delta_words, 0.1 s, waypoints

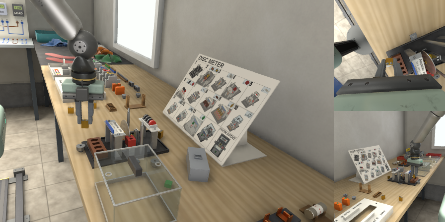R -219 327 667, -1 100 1, 99 0 17, 20. Base. Camera 414, 4 38 92, 99 -10 0

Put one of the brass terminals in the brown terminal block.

R right 12 up 3 near 6 ccw 8 tipright 1 close 9 B500500500
